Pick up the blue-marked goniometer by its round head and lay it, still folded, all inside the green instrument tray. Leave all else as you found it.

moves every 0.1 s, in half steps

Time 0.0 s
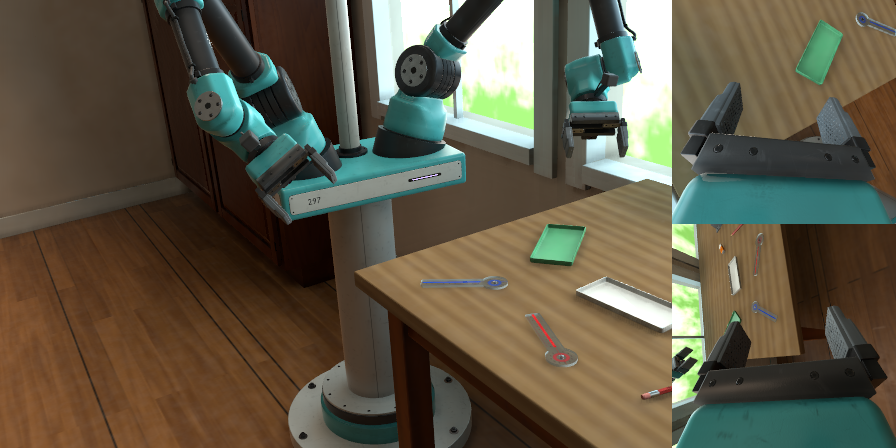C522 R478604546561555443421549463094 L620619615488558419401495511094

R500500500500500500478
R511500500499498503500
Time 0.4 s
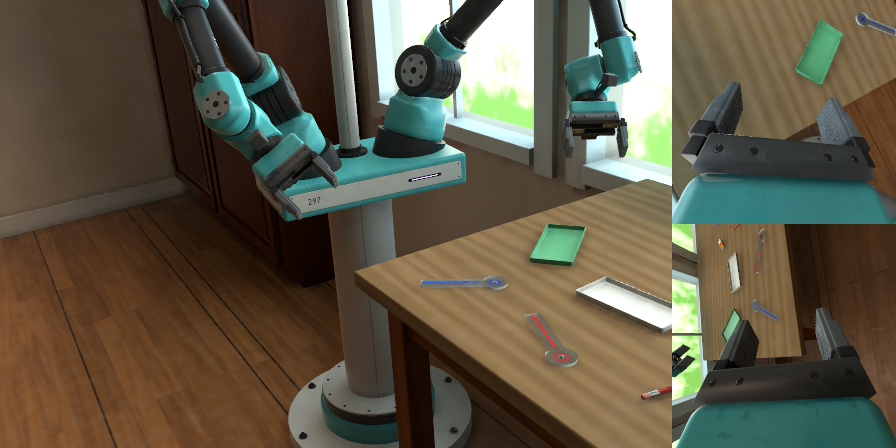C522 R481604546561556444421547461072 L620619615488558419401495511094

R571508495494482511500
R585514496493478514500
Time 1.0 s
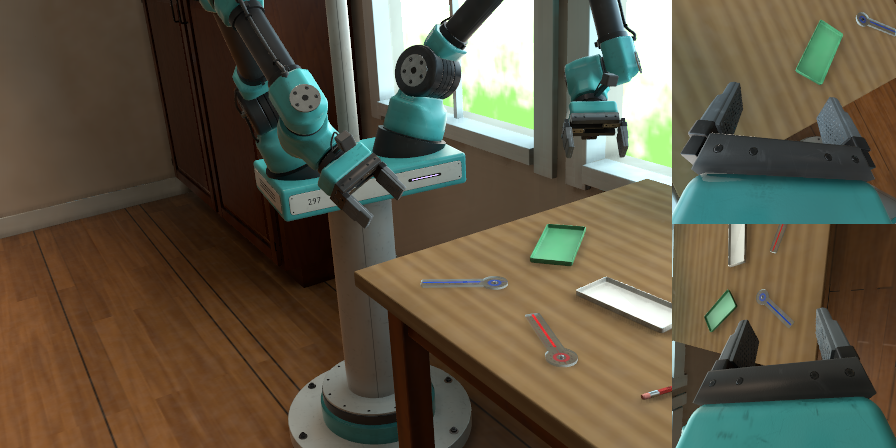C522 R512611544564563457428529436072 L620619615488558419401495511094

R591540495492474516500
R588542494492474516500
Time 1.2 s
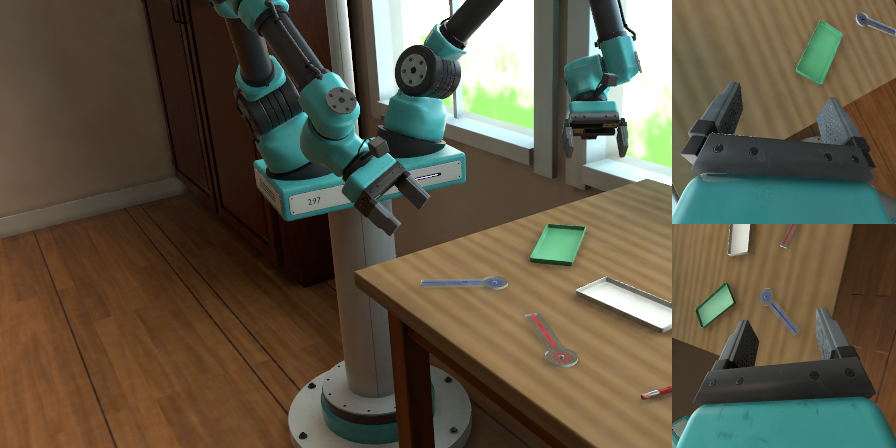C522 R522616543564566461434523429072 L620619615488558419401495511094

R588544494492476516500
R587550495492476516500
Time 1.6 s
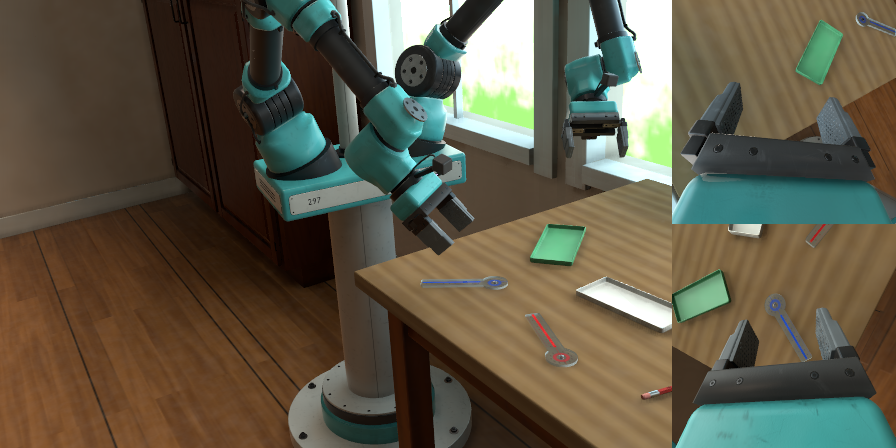C522 R538626542562571468445512418072 L620619615488558419401495511094

R576556495492476516500
R565556495493478514500
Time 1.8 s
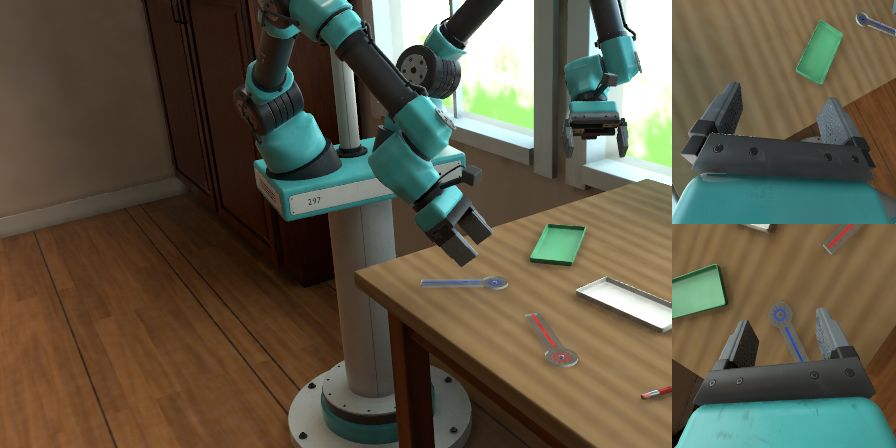C522 R549633541560575473454505411072 L620619615488558419401495511094

R551548499494482511500
R536542498495488509500
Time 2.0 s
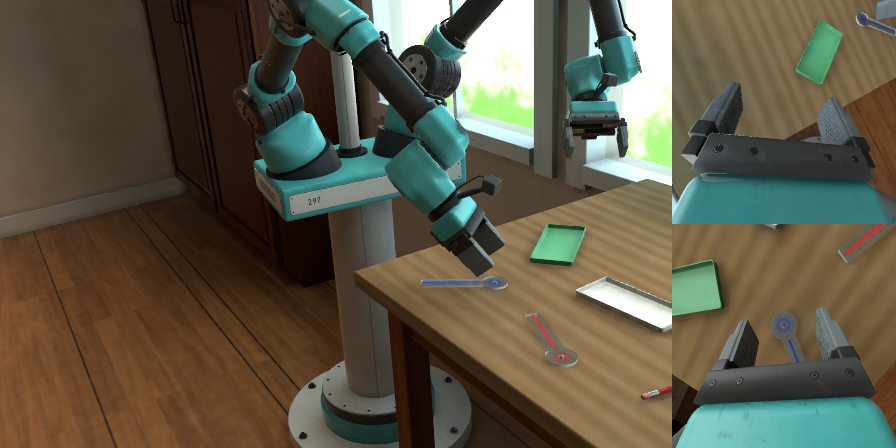C522 R553637541559576475458502409072 L620619615488558419401495511094

R525532498498494505500
R514520498499498503500
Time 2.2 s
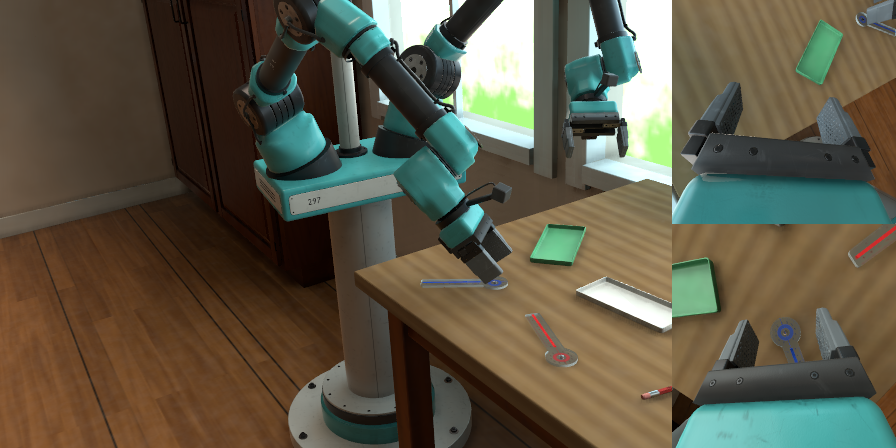C522 R556641541558578476461500408072 L620619615488558419401495511094

hold
hold
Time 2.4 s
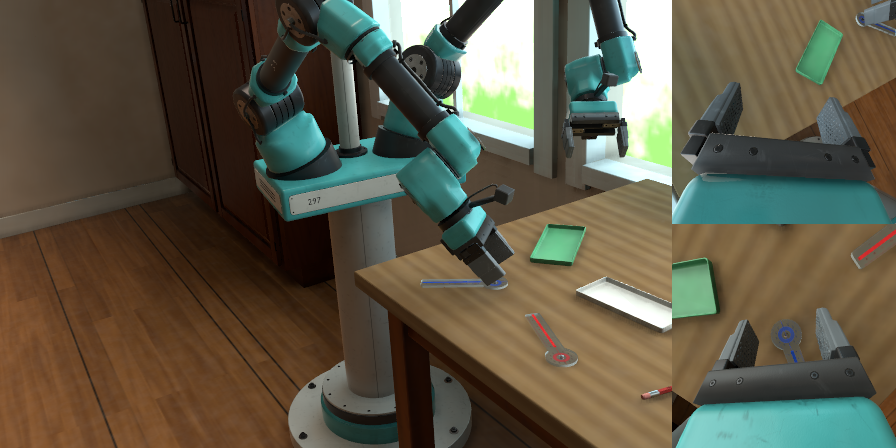C522 R556642541558578476461500408072 L620619615488558419401495511094

R498500501500500500484
R500504500
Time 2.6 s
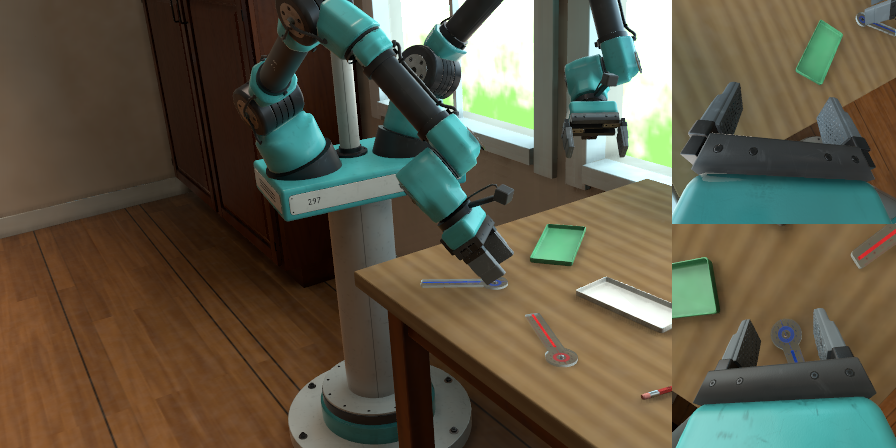C522 R556642541558578476461500408062 L620619615488558419401495511094

R503508501500498500500
R503510501
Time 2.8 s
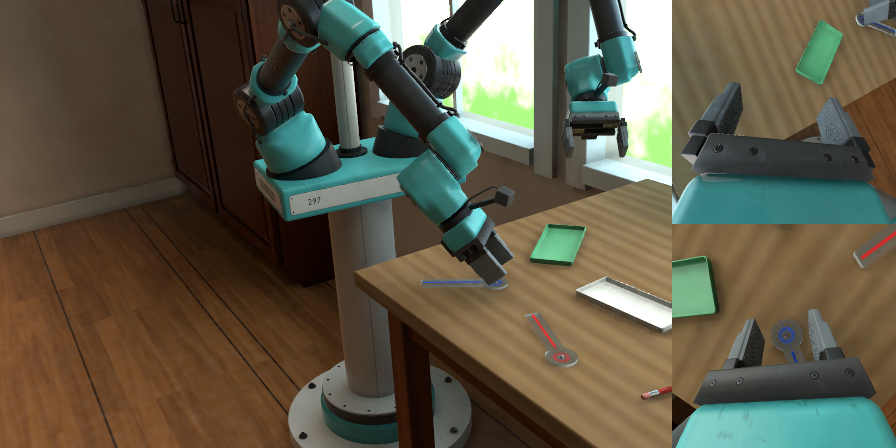C522 R557643541558578476462500407056 L620619615488558419401495511094

R503510501
R503510501
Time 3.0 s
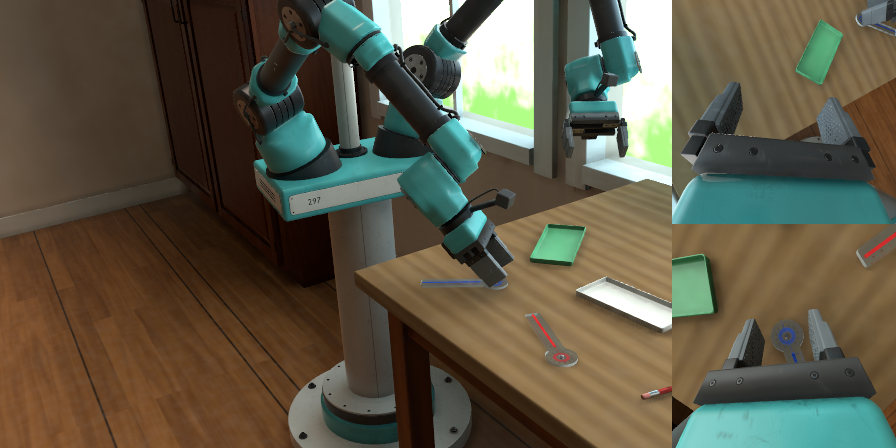C522 R557644541558578476462500407056 L620619615488558419401495511094

R500510500
R500510500500498500500
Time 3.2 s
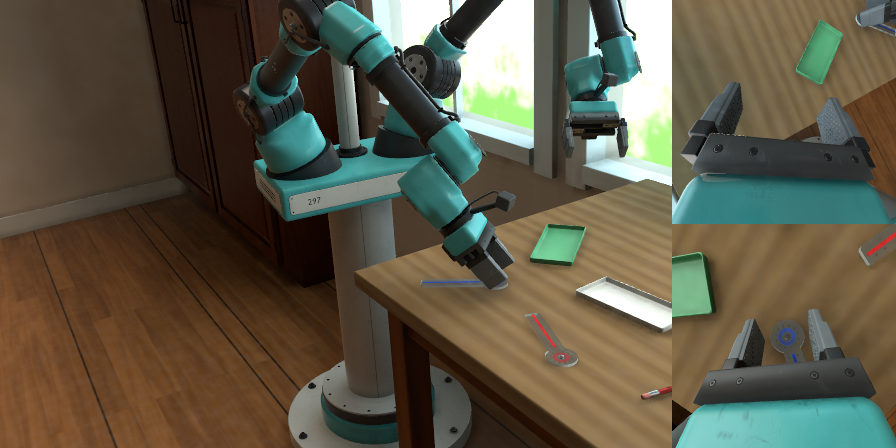C522 R557645541558578476462500407056 L620619615488558419401495511094

R500510500
R500508500
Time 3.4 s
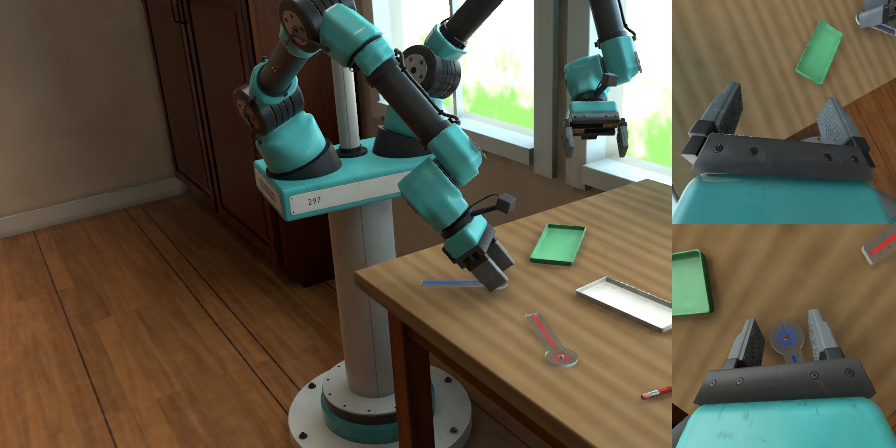C522 R557646541558578477463500407056 L620619615488558419401495511094

R500508500
R500506500
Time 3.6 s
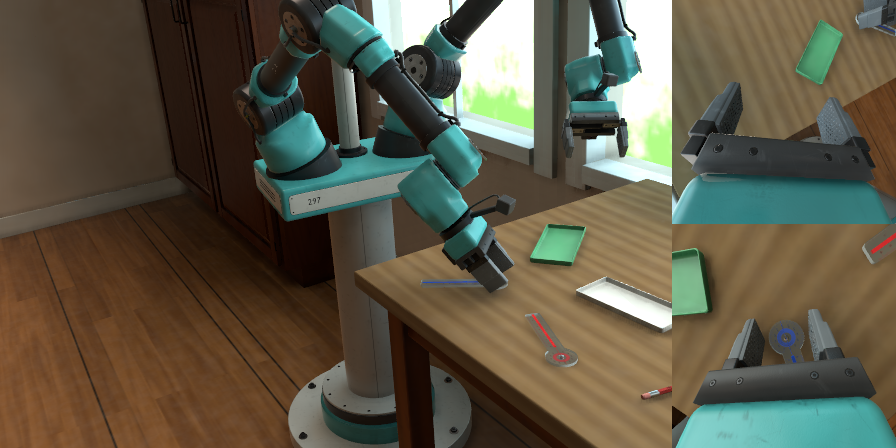C522 R557646541558578476463500407056 L620619615488558419401495511094

R500500500
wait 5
R500500500500500500477
hold
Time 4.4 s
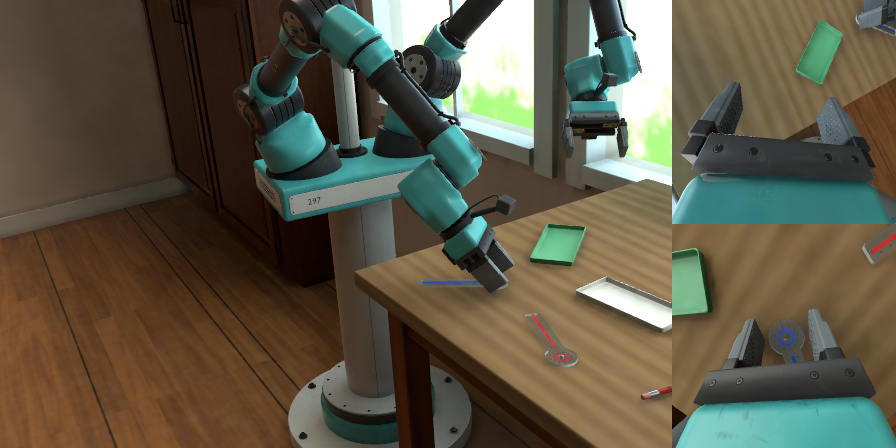C522 R557646541558578477463500407055 L620619615488558419401495511094

hold
hold
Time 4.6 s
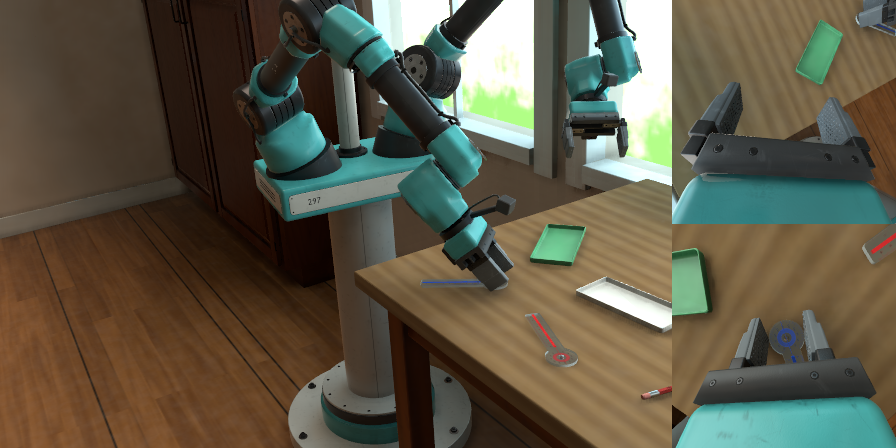C522 R557646541558578477463500407044 L620619615488558419401495511094

hold
hold
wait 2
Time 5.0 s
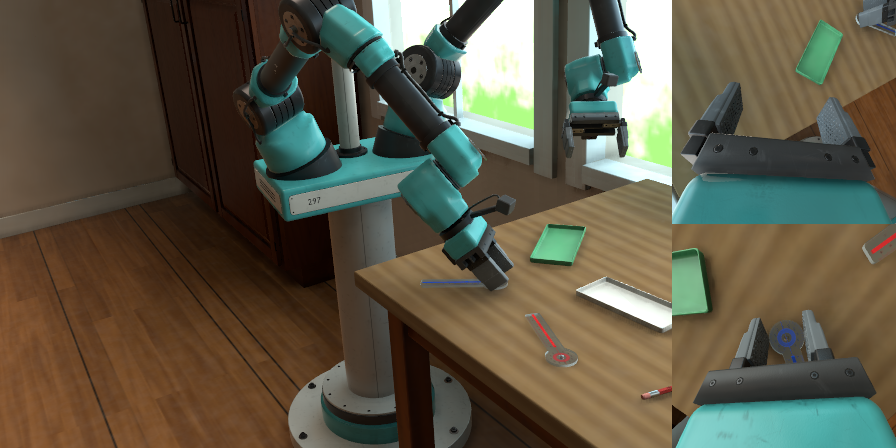C522 R557646541558578477463500407044 L620619615488558419401495511094

R503486503
R508474510
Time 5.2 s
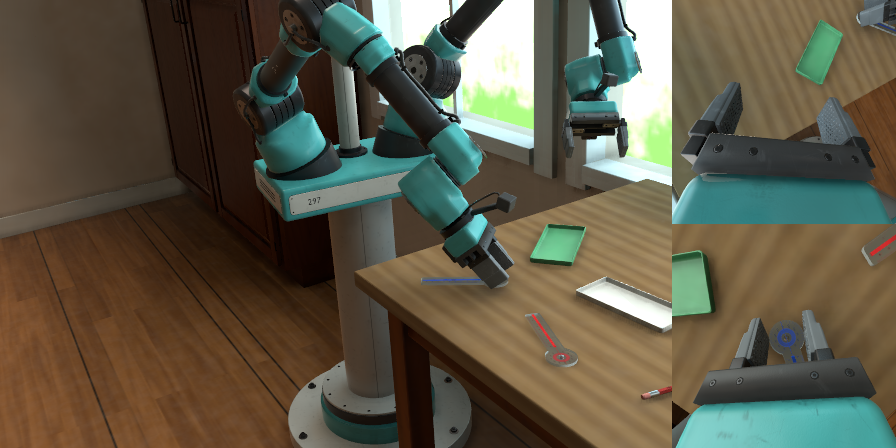C522 R557644542558578477463500407044 L620619615488558419401495511094

R514468518500488500500
R521472526500476500500
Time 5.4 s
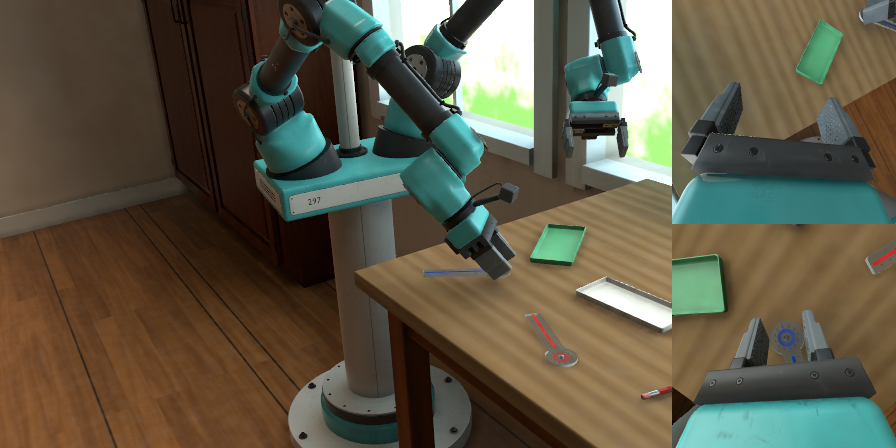C522 R559641544560578480469500405044 L620619615488558419401495511094

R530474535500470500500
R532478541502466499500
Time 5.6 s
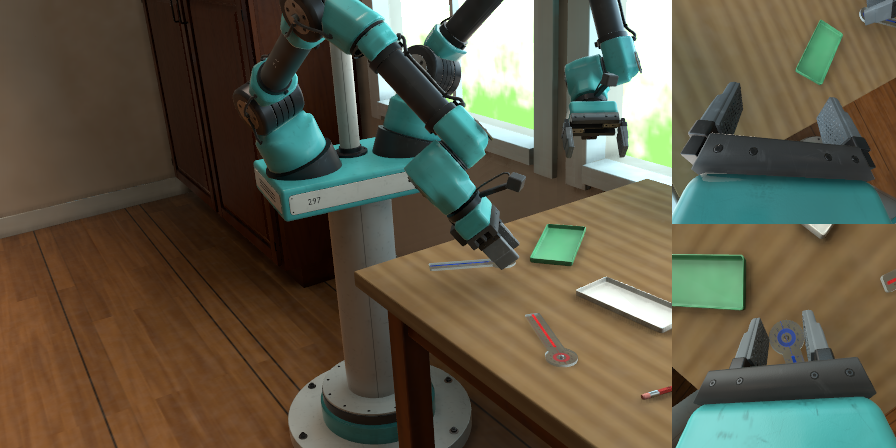C522 R563639548561578487480499402044 L620619615488558419401495511094

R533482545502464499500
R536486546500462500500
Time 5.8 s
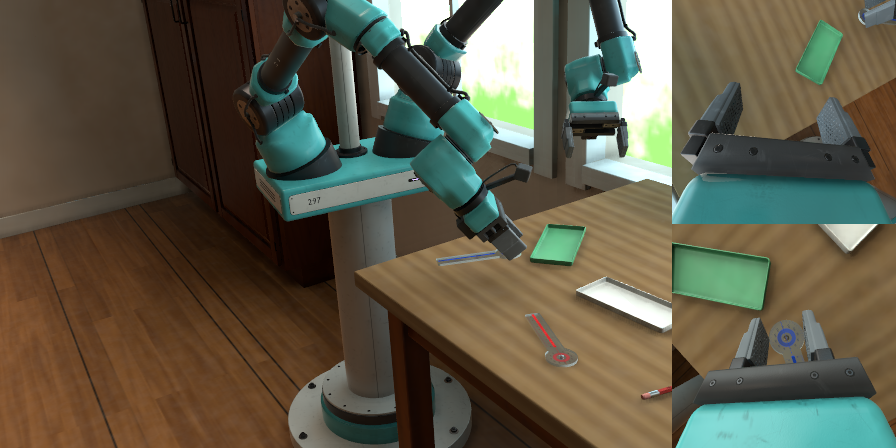C522 R565637552563578494490500401044 L620619615488558419401495511094

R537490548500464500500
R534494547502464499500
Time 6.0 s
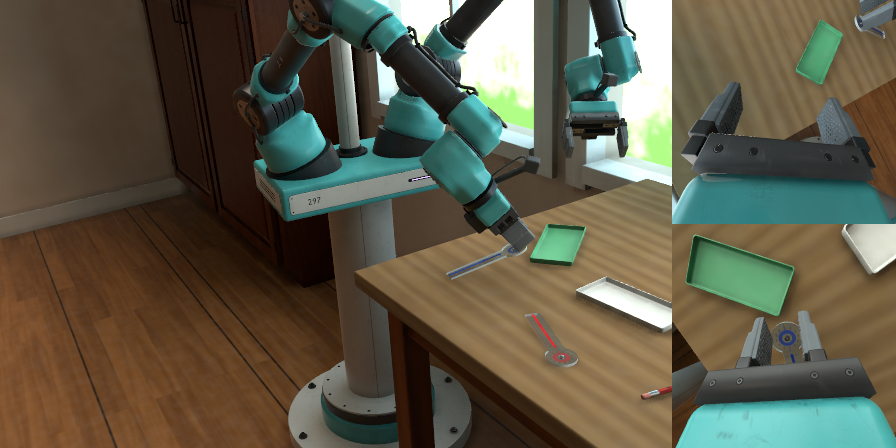C522 R570636558563578504507500400033 L620619615488558419401495511094

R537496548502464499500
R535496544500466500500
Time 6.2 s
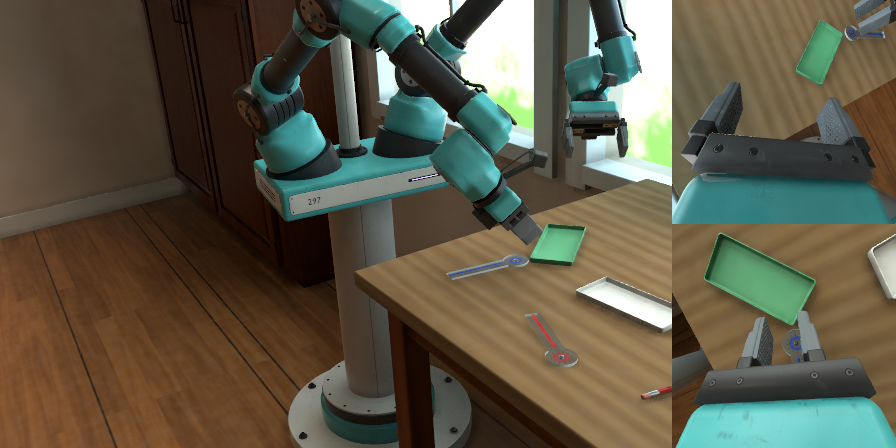C522 R574635562562578511517500402033 L620619615488558419401495511094

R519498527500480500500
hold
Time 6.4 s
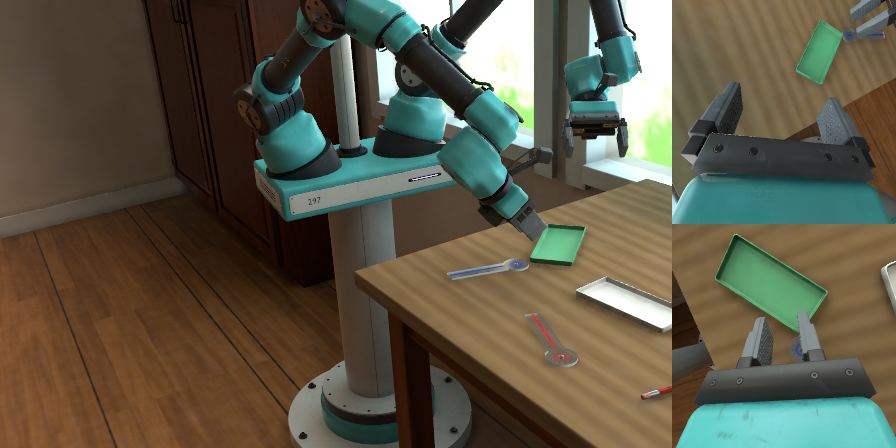C522 R576635565561578516526500403033 L620619615488558419401495511094

R500500500
R500500500500500500539
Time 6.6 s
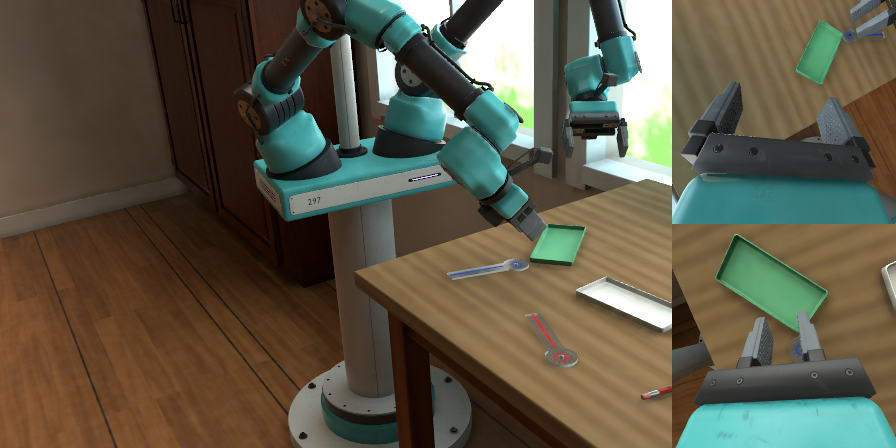C522 R576635565561578516526500403034 L620619615488558419401495511094

R497500497500504500500
R495500493500510500500
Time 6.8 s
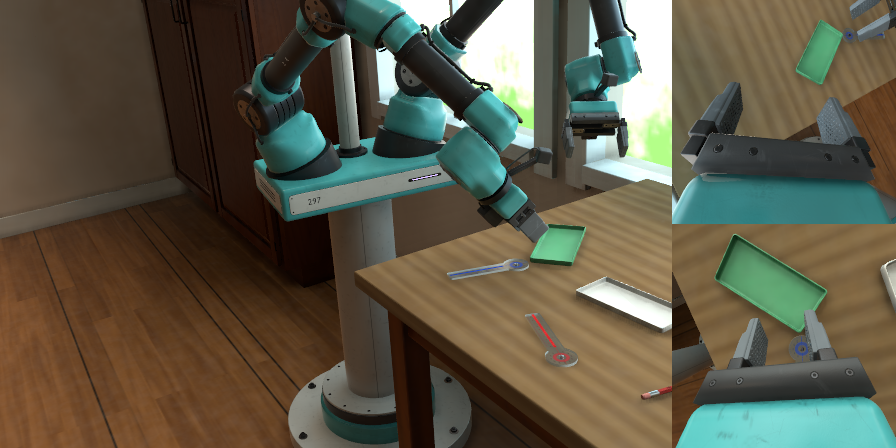C522 R576635565561578515524500403052 L620619615488558419401495511094

R491502489500518500500
R489506485500524500500
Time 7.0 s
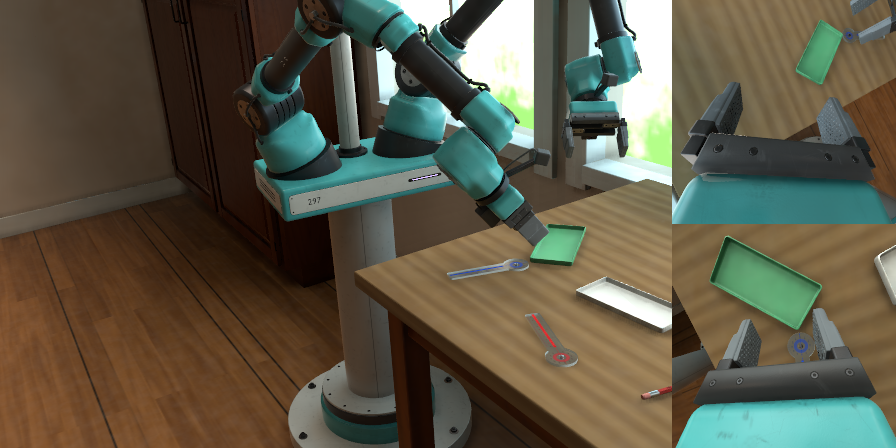C522 R575636564562578510517500401070 L620619615488558419401495511094

R486510482500528500500
R485510480500530500500
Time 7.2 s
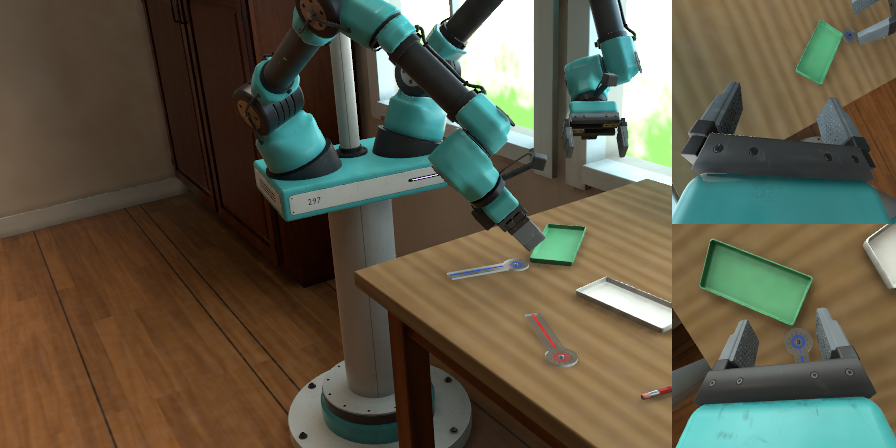C522 R573637562563578504506500400072 L620619615488558419401495511094

R486512482500530500500
R489514483500530500500
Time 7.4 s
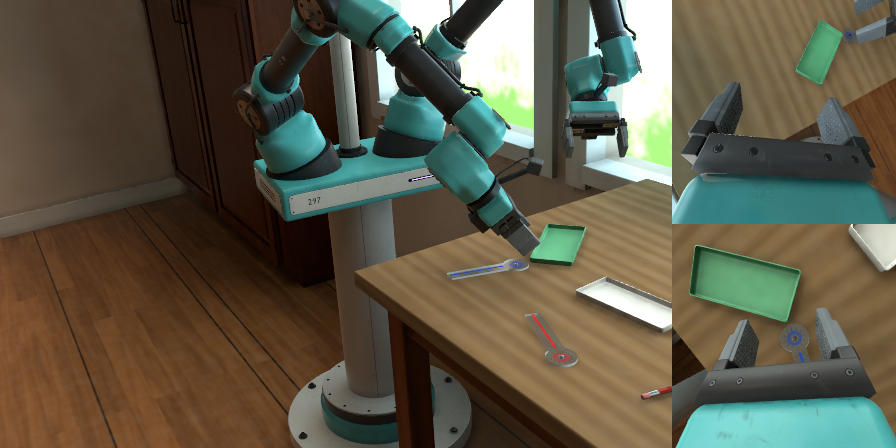C522 R572638560563578497494500400072 L620619615488558419401495511094

R490514487498526501500
R491512489498522501500
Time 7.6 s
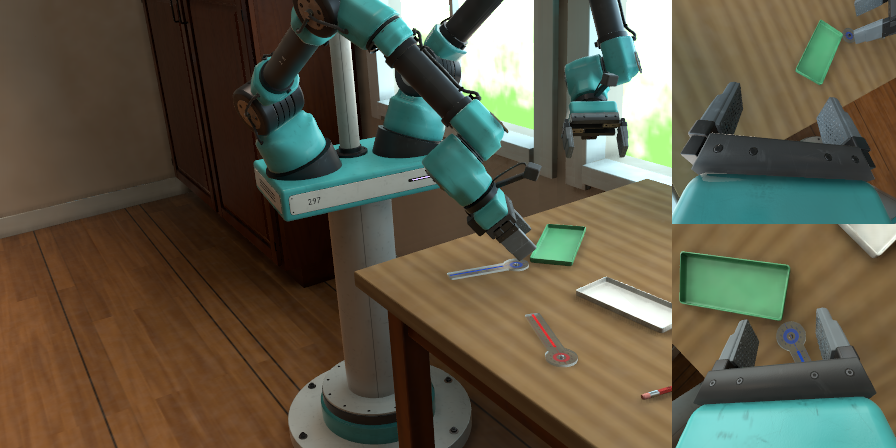C522 R571640558562578490485500401072 L620619615488558419401495511094

R494510491500516500500
R496510495500512500500
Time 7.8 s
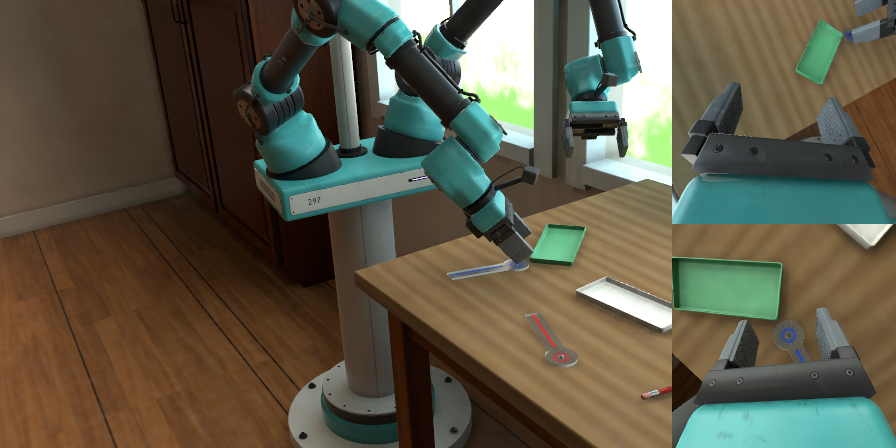C522 R570641557562578487479500402072 L620619615488558419401495511094

R498506496
hold
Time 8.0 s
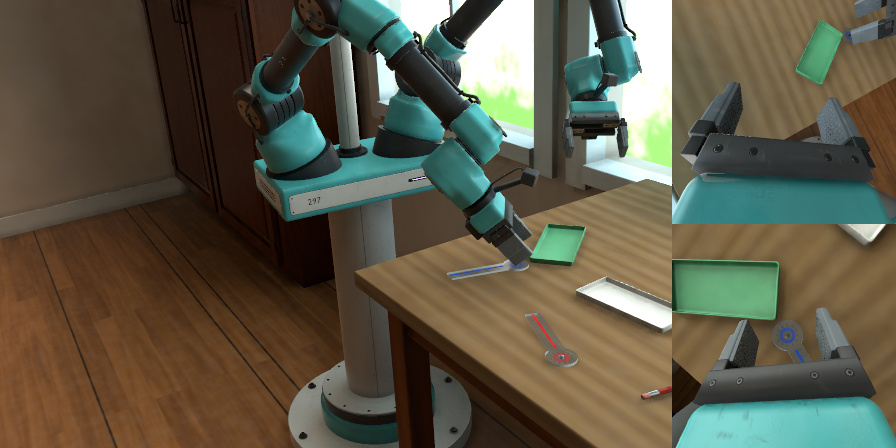C522 R570641557561578486478500403072 L620619615488558419401495511094

R500500500
hold
R500500500500500500484
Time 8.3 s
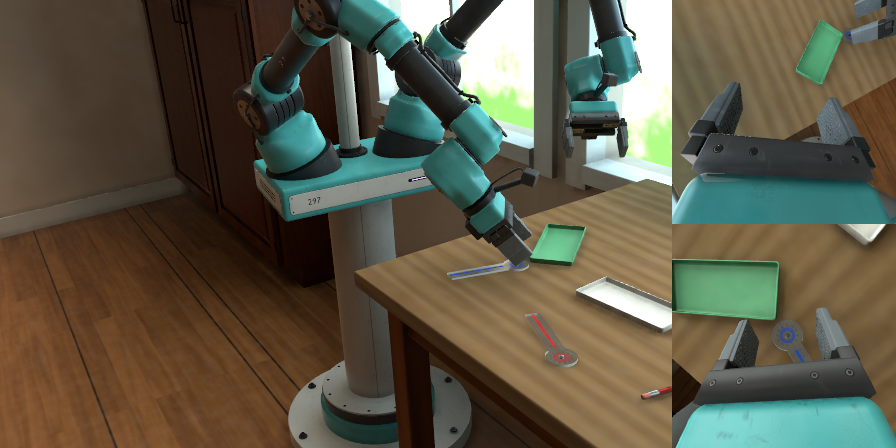C522 R570641557561578486478500403072 L620619615488558419401495511094

R500504500
R501508502
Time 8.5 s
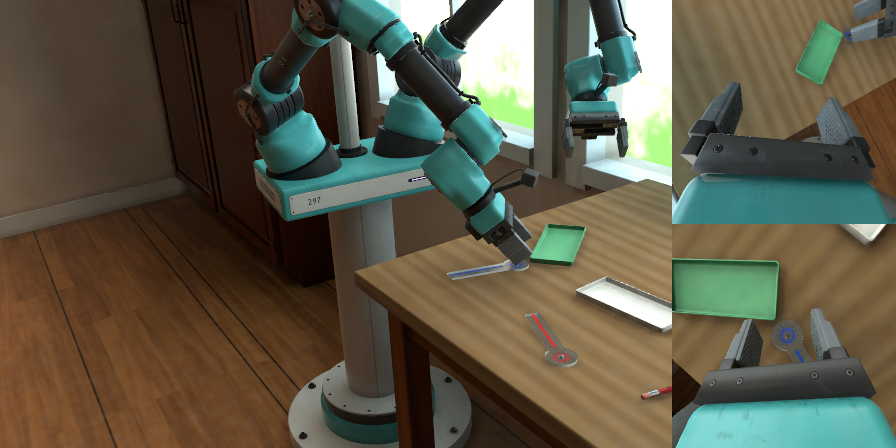C522 R570642557561578486478500403057 L620619615488558419401495511094

R501512502500498500500
R500512500
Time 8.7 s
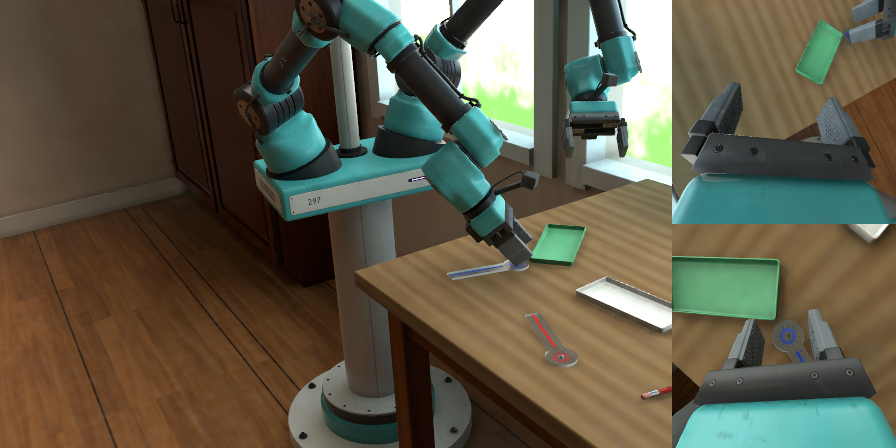C522 R570643557561578486478500402056 L620619615488558419401495511094

R500512500
R501510502
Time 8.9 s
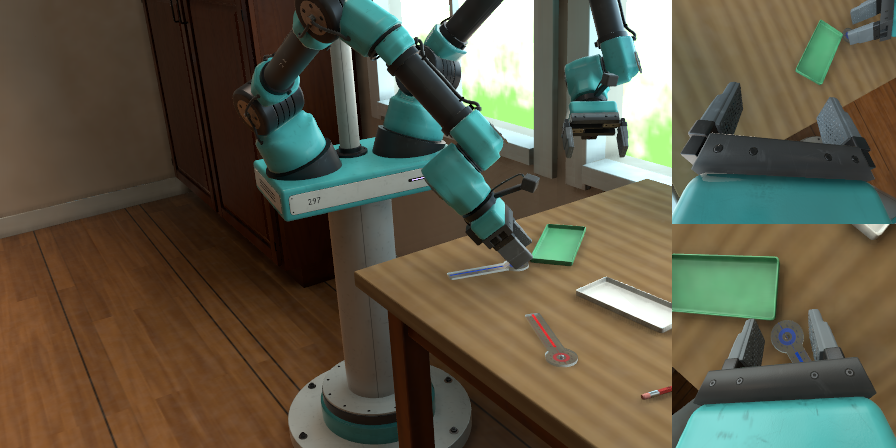C522 R570644557561578486479500402056 L620619615488558419401495511094

R500510500
R500510500
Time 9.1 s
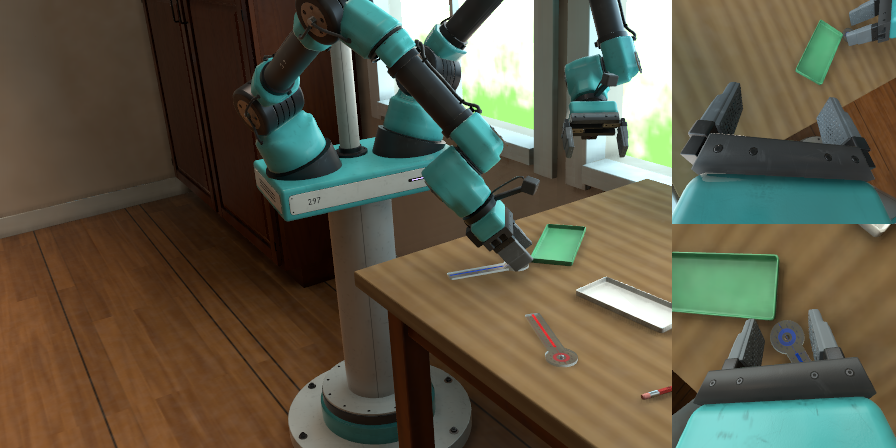C522 R570645557561578486479500402056 L620619615488558419401495511094

R500510500
R500506500
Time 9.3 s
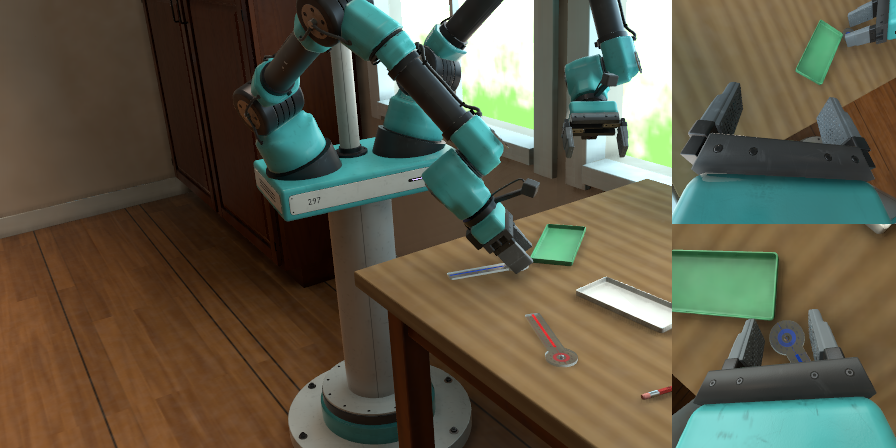C522 R570646557561578486479500402056 L620619615488558419401495511094

R500504500
R500506500
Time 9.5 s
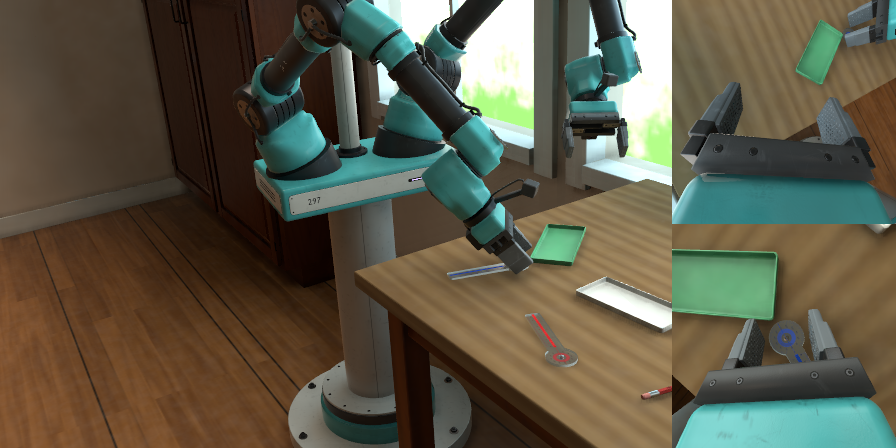C522 R570646557561578486479500402056 L620619615488558419401495511094

R500500500
hold
